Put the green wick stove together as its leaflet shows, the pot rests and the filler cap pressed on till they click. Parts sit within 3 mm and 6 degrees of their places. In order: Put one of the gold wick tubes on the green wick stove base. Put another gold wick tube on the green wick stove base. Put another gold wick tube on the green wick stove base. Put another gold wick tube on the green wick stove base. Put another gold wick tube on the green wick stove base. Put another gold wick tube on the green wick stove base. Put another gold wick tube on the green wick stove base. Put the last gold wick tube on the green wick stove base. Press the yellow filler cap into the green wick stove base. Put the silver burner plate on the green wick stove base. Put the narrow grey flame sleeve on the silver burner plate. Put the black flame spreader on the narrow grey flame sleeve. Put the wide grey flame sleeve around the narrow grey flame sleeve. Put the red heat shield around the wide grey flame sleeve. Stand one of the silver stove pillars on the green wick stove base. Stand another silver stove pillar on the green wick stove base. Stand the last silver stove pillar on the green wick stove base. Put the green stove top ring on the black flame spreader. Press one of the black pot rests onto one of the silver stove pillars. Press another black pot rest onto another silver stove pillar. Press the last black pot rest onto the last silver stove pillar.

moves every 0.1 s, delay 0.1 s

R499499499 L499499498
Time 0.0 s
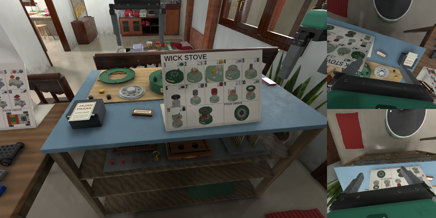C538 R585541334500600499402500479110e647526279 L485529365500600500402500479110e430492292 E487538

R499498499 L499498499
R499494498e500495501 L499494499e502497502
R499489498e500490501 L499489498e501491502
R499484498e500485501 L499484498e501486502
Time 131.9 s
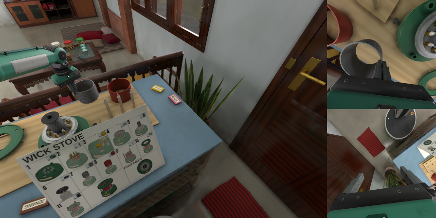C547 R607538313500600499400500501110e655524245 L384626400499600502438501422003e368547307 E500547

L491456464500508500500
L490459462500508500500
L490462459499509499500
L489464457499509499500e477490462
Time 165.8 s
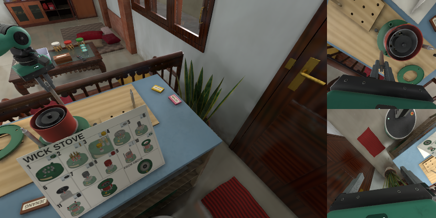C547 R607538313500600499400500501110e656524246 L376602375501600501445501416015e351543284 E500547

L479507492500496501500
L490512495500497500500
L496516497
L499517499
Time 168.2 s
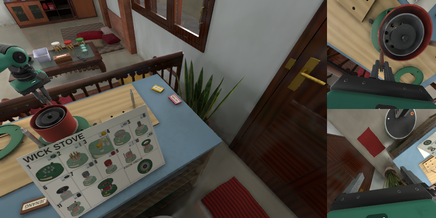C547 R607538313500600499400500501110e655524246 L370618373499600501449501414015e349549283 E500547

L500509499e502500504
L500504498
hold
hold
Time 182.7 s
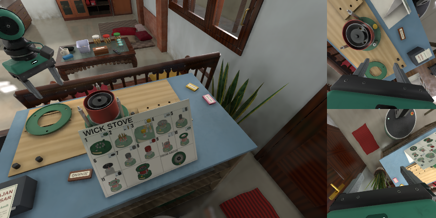C547 R607538313500600499400500501110e655524246 L398588354500600501454500411073e347539275 E500547

L463535506501503500500
L461536506501504500500e495513493
L461536507500504501500e497509496
L461536507500503501500e498509498
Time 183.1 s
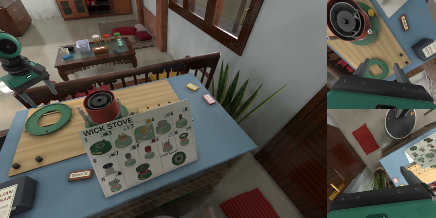C547 R607538313500600499400500501110e656524246 L380605359500600501449500414073e345545272 E500547

L462536507500503501500
L462536507501504500500
L462535507501504500500
L461535507500504501500
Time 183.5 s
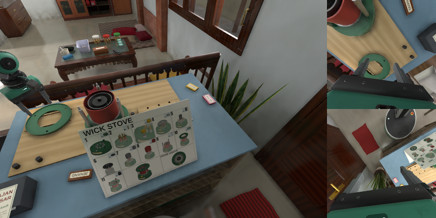C547 R607538313500600499400500501110e655524246 L366620362500600501445501416073e344550272 E500547

L462535508500504501500
L462536508501504500500e505507513
L462536507501504500500
L462535507501503501500
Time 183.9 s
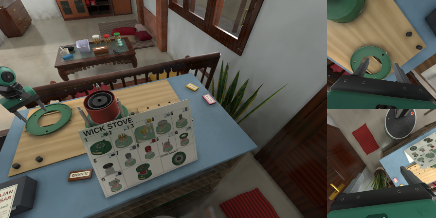C547 R607538313500600499400500501110e655524246 L347637366500600501440500420073e346554277 E500547

L463535508500503501500
L465532508500504501500
L469529507
L476522505501502500500
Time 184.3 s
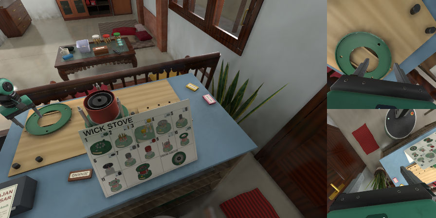C547 R607538313500600499400500501110e656524245 L332652370499600500436500423073e350561285 E500547

L483515503501502500500
L490509502
L495504501
hold
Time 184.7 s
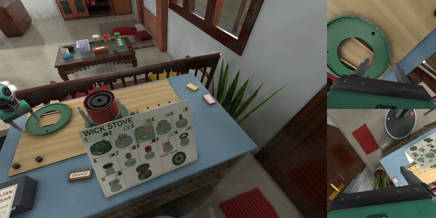C547 R607538313500600499400500501110e656524246 L326657371500600501435500424073e353566289 E500547

hold
hold
hold
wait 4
L500504498
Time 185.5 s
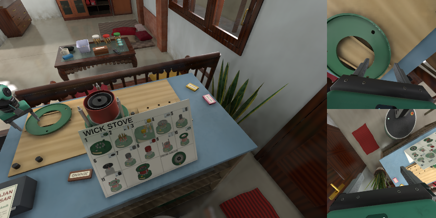C547 R607538313500600499400500501110e656524246 L326657371499600501435500424073e353566289 E500547

L500510498
L500515498
L500516499
L500511499500501500500e506506508
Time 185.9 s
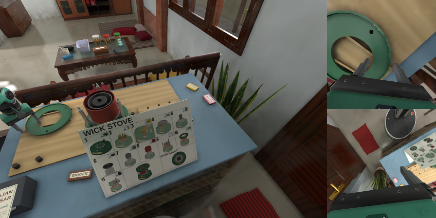C547 R607538313500600499400500501110e656524246 L326663371499600501435500424073e354569290 E500547

L501505499
L501501499
hold
hold
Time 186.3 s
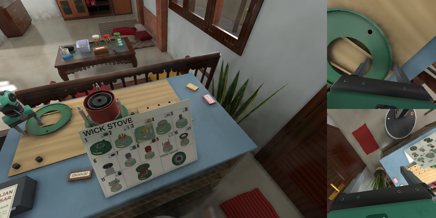C547 R607538313500600499400500501110e656524246 L326665371499600501434500425073e355570291 E500547

L500499499500500500460
L500499499500500500460
L500498499500500501460
L500498498500500501490
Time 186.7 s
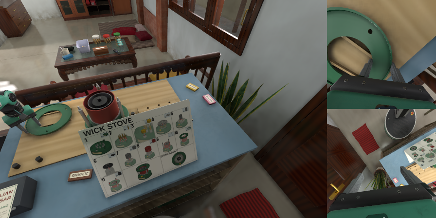C547 R607538313500600499400500501110e656524245 L326665371499600501434500425052e355570291 E500547

L501497498500500500490
L501491498500501500490
L501482498500503500500
L503468499500507500500
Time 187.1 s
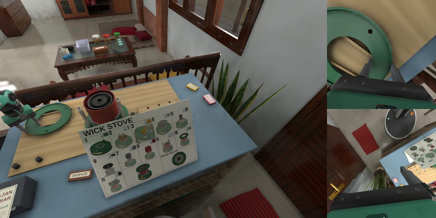C547 R607538313500600499400500501110e656524245 L326661370498600500432499427052e355568290 E500547

L506457500501510500500
Re499499503 L510449501501511499500e492477488
L514447502501512499500e492476488
L519447503501513499500e494478489
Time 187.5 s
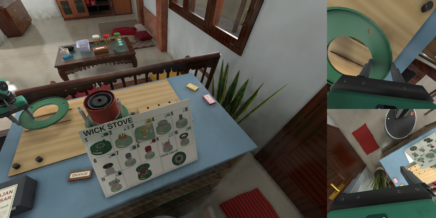C547 R607538313500600499400500501110e656524246 L329644371498600500422499438052e350558284 E500547

L524449503501514499500e495481491
L530452504500514499500e498484495
L535455505500513499500e500485498
L539460505500513499500e502486502
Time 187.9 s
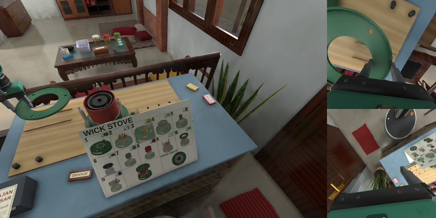C547 R607538313500600499400500501110e656524246 L343622373498600500409498458052e348551281 E500547

L542463506501513498500
L546467507500514498500
L548470507500514499500
L551475507500514499500
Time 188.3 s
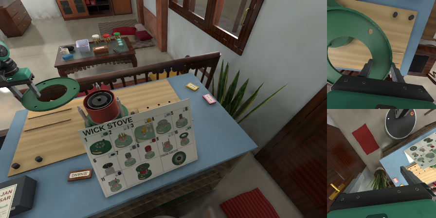C547 R607537313500600499400500501110e656523246 L362608376498600501402498478052e350545283 E500547

L551479506500513499500e510489516
L552483507500513499500e512488517
L553486507500513498500e513490518
L554490507500514498500e515493521
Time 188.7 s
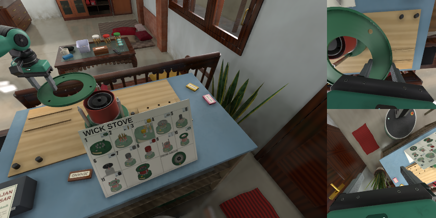C547 R607538313500600499400500501110e656524246 L381603378498600501400498495052e354541289 E500547

L553494507500514499500e516496522
L548500506500512499500e517498523
L541505504500510498500e515498519
L527509502500508498500
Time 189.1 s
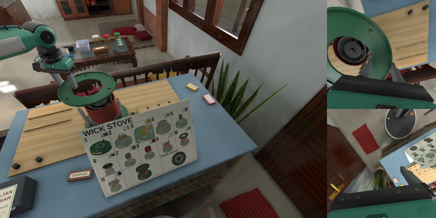C547 R607538313500600499400500501110e655524245 L402604381498600501401498514052e361539297 E500547

L514511500500505499500
L505509499
L501505499
L500501499
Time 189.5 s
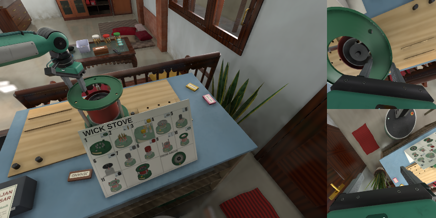C547 R607538313500600499400500501110e656524245 L406608382498600501402497518052e362541300 E500547

L500499499500501498500
hold
L500498498500500498500
L500499498
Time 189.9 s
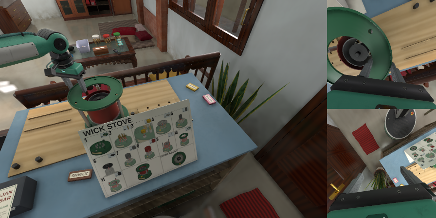C547 R607538313500600499400500501110e655524245 L406608382499600501402498519052e362541299 E500547

L499503498500499498500
L499507497
L499508498
L500507498500500498500
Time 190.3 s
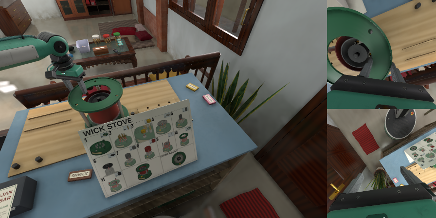C547 R607538313500600499400500501110e656524245 L405612381499600501402499518052e362542299 E500547

L500507499
L500508498
L501508499
L501506499
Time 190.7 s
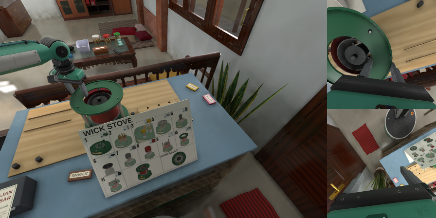C547 R607538313500600499400500501110e655524245 L405616381500600501402500518052e362544299 E500547

L500502499
L500499498
hold
hold
